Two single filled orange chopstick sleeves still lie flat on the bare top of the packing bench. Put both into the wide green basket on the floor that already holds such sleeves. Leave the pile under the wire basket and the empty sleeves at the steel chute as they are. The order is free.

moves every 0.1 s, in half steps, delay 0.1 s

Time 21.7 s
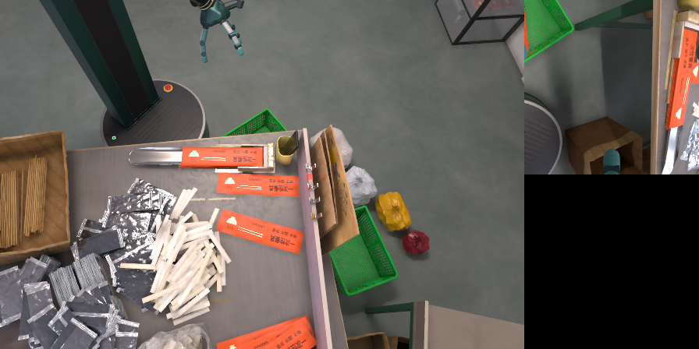C568 R478737461536578449459465416148t500416653i573542653m427542653e384678475

hold
R503494494504502500500t500506500i495497500m505497500
R508486482511506498500t500512500i490494500m510494500
R512480472520510498500t500511500i490494500m510494500
R513476467524512498500t500509500i491495500m509495500
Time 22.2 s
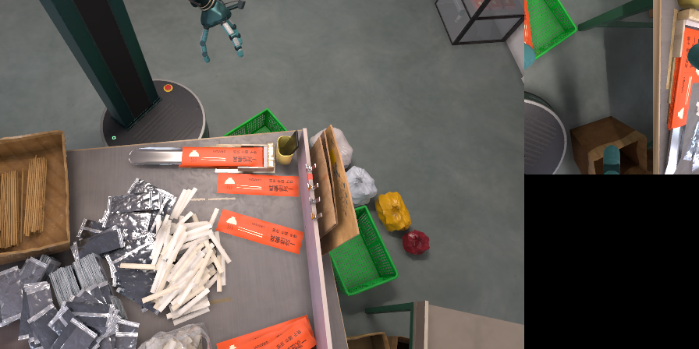C568 R479736459535581452456469415134t500425653i565538653m435538653e385678475

R515472461528514496500t500506500i491495500m509495500
R515466459530514492500t500505500i491495500m509495500
R514466457533514490500t500505500i491495500m509495500
R514464457532514488500t500507500i497498500m503498500
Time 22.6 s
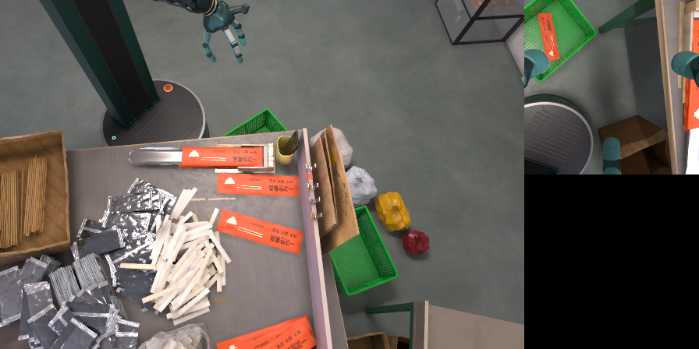C568 R482730452535588467448489416111t500433653i554531653m446531653e389679476

R515464454532516488500t500508500i497498500m504498500
R512464454531516489500t500508500i497498500m503498500
R511464452532514491500t500502500i491495499m509495499
R510464450532514491500t500498500i499499500m501499500
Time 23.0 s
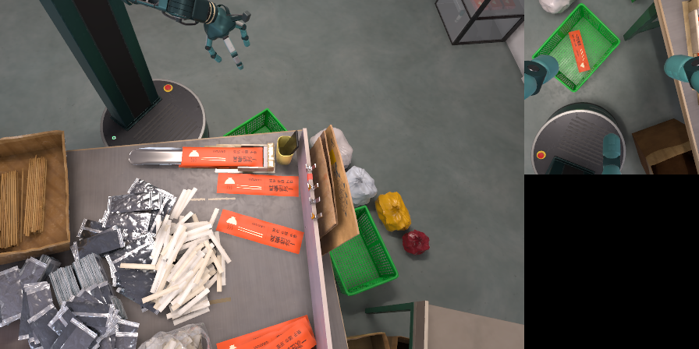C568 R485722443540590484439513422098t500443653i550529653m451528653e395679474

R510462446533514493500t500501500i501500500
R507460440534514494500
R506456434535514496500
R505450425534514499500
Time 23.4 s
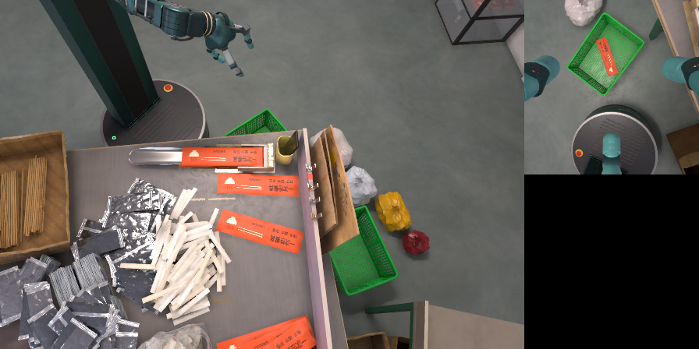C568 R487714432543590502433534434096t500443653i548528653m452528653e402678466

R507444417529516502500
R508440410524518505500
R509440407517518506500
R509438407513516506500
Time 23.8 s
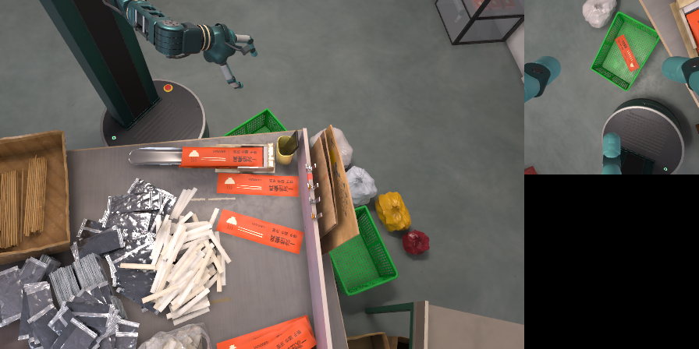C568 R488703415543589515426544450096t500443653i549528653m451528653e410673451

R510436409508516507500
R510436409506518506500
R511436411503518505500
R508436410502518503500
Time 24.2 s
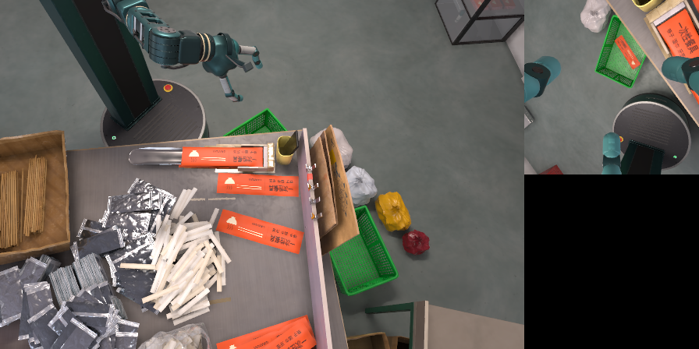C568 R490690396541590516418544463096t500443653i549528653m451528653e418665436

R508434410501518502500
R506436411501520502500
R507436417501518502500
R506440423499516503500
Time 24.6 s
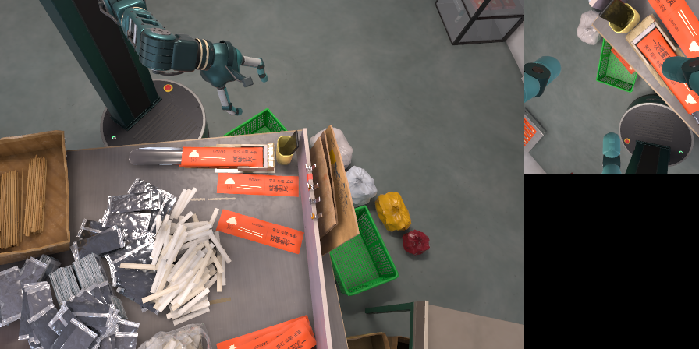C568 R492676377541590512413543474096t500443653i549528653m451528653e422653422

R505446432498514501500
R505456444498514501500
R502470464500510500500
R500486484
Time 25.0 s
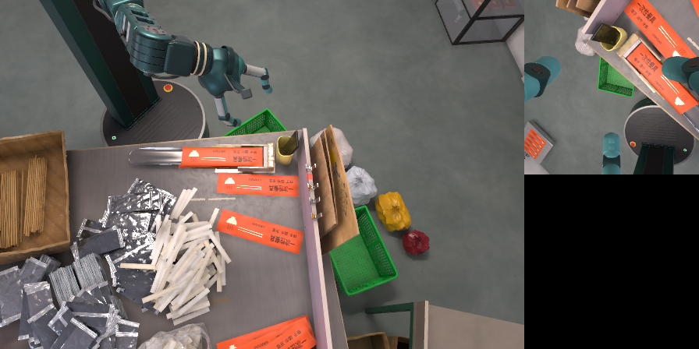C568 R494666364541591508411542483096t500443653i549528653m451528653e425642413

hold
hold
hold
R501502502
R500508500e501510502
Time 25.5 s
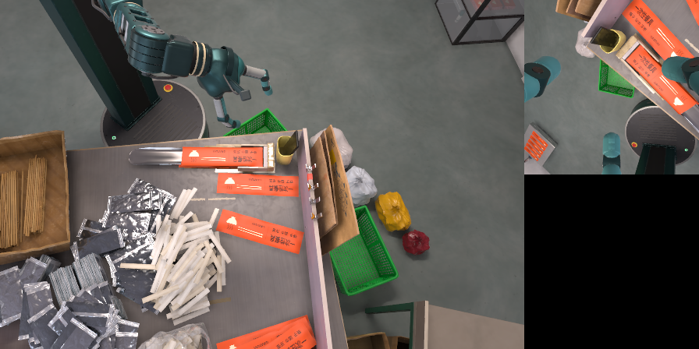C568 R493665363541591508411542484096t500443653i549528653m451528653e425640412

R500516500e500516500
R500522500e500524500
R502528499e500530500
R502536499e500538500
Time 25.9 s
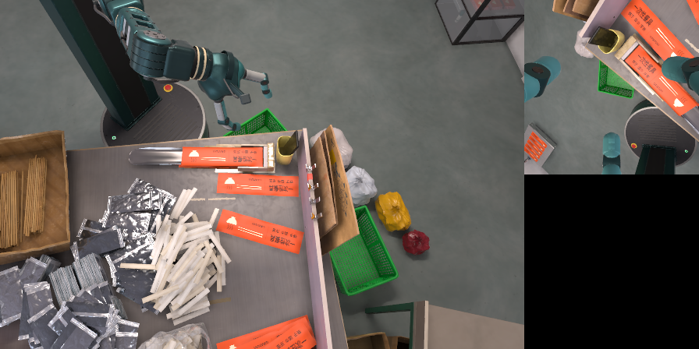C568 R493669363541591508411542484096t500443653i549528653m451528653e425643412

R500544500e500544500
R500550500e499548503
R500556500e498552504
R500556500e499552503
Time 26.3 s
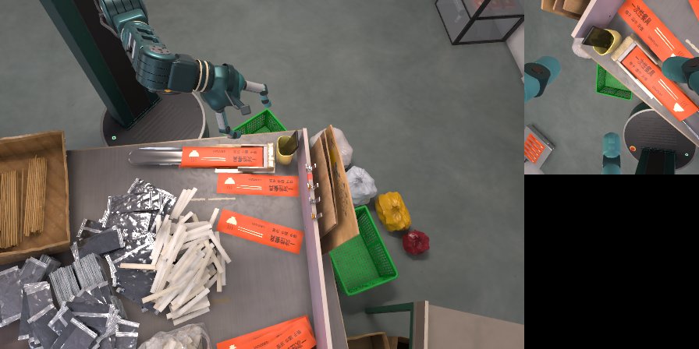C568 R494678363541591508411542484096t500443653i549528653m451528653e425652412

R500552500e499550503
R500550500e499550503
R500546500e498548501
R500548500e499548503
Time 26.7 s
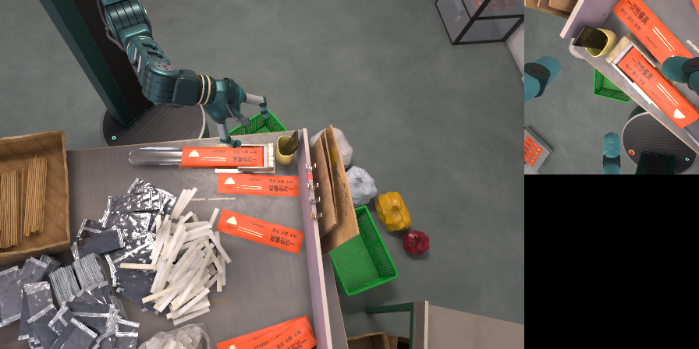C568 R494690363541591508411542484096t500443653i549528653m451528653e425662412

R500544500e500546500
R500546500e498548501
R500546500e498548501
R500548500e499548503
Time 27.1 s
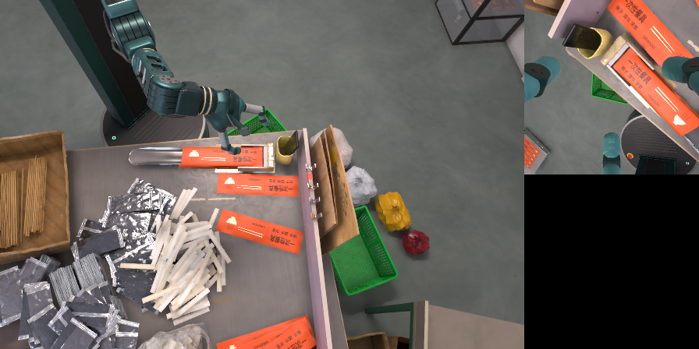C568 R494699363541591508411542484096t500443653i549528653m451528653e425672412

R500548500e499548503
R500546500e498548501
R500546500e498548501
R500546500e499548503
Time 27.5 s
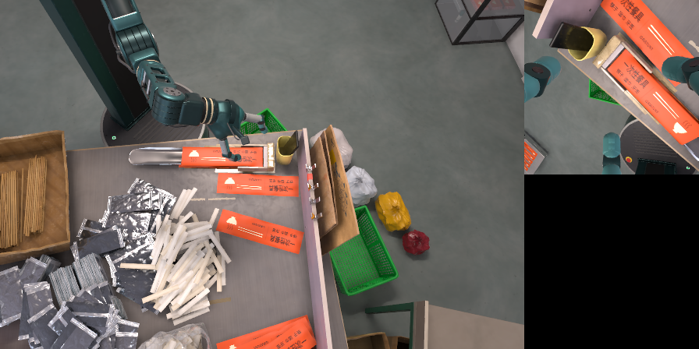C568 R493709363541591508411542484096t500443653i549528653m451528653e425682412

R500548500e499548503
R500546500e499548503
R500544500e500548500
R500546500e500548500
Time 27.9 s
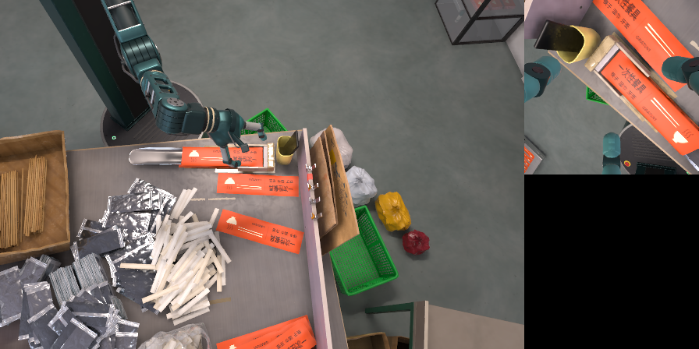C568 R493719363541591508411542484096t500443653i549528653m451528653e425692412

R500550500e499550503
R500548500e499550503
R501548502e499550503
R500548500e499548503
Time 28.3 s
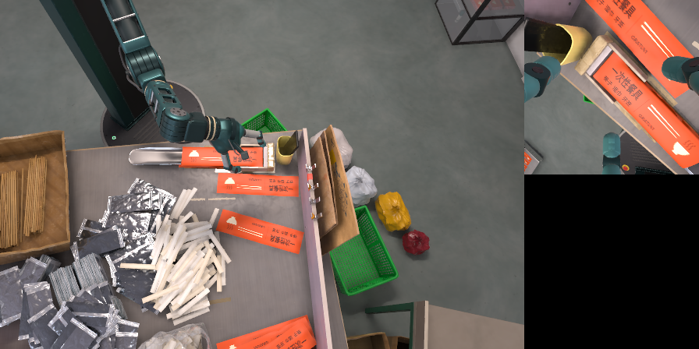C568 R493729363541591508411542484096t500443653i549528653m451528653e425702412

R500546500e498546501
R500544500e500546500
R500544500e500548500
R500548500e498548501
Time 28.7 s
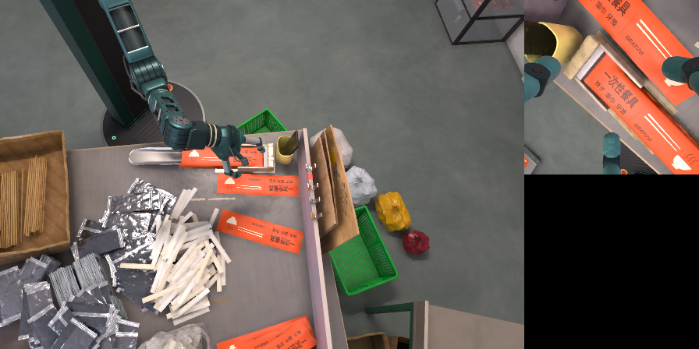C568 R493738363541591508411542484096t500443653i549528653m451528653e425711412

R500546500e498548501
R500544500e500548500
R500540500e500546500
R500534500e500542500
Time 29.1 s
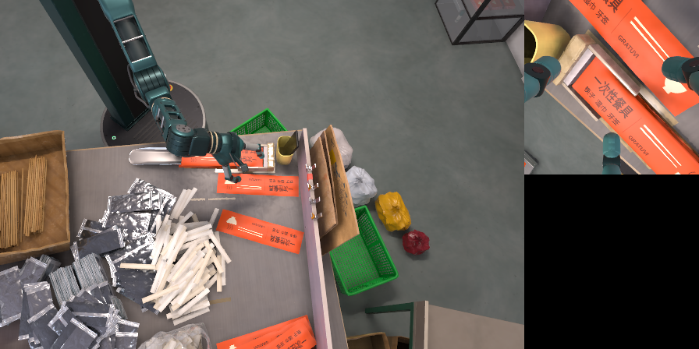C568 R493748363541591508411542484096t500443653i549528653m451528653e425721412

R500526500e500532500
R500518500e500518500
R500510500e498510501
hold
